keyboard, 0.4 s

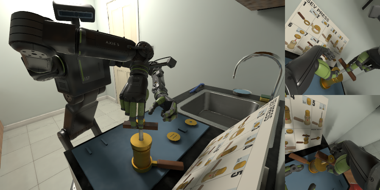R -13 225 351, -2 100 -6, -20 -6 -98, 42, tips 15 18 124, 23 75 125, 6 75 125, -10 41 64, -22 39 57. L 51 246 419, -58 14 -80, -81 0 59, 44, tips 15 -18 125, 24 -76 125, 6 -76 125, -10 -40 66, -21 -39 59. Base. Camera 420, -1 37 93, 100 3 0

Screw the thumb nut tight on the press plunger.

R> r4 s2 i2 l1 ring 0 -1 1 little 0 0 1
